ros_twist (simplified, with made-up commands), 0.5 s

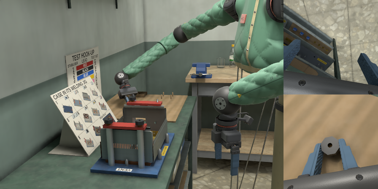R 610 -522 37, -23 67 -71, 94 33 0, 31. L 454 455 103, 0 0 -100, 0 100 0, 110. Base. Camera 871 1358 583, -16 -96 -24, -98 18 -4

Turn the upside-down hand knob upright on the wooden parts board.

right_twist: {linear: {x: 0.000, y: 0.001, z: -0.016}, angular: {x: 0.00, y: 0.00, z: 0.00}}
right_gripper: {position: 0.021}
left_twist: {linear: {x: 0.000, y: 0.000, z: 0.000}, angular: {x: 0.00, y: 0.00, z: 0.00}}
left_gripper: {position: 0.110}
cmd_vel: {linear: {x: 0.000, y: 0.000}, angular: {z: 0.000}}
